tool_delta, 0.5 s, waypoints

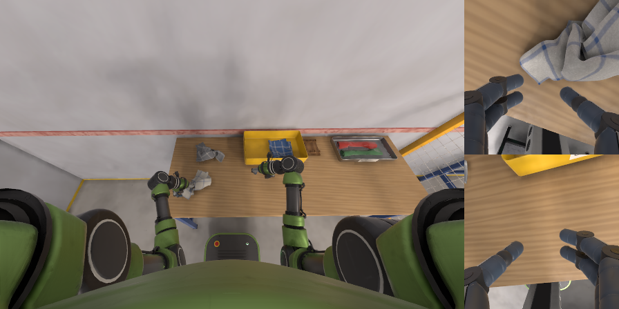R 160 776 360, -9 97 24, 99 11 -8, 43, tips 0 -31 146, 12 30 146, -12 30 147. L -278 901 297, -2 100 0, 94 2 34, 44, tips 0 31 146, 12 -30 147, -12 -30 147. Base. Head 0 58. Camera 978, 0 85 53, 100 0 0

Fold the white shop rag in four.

R500500500500500500501t500500500i500500500m500500500 L499500518500500506494t500497500i500502500m500503500 B500500500
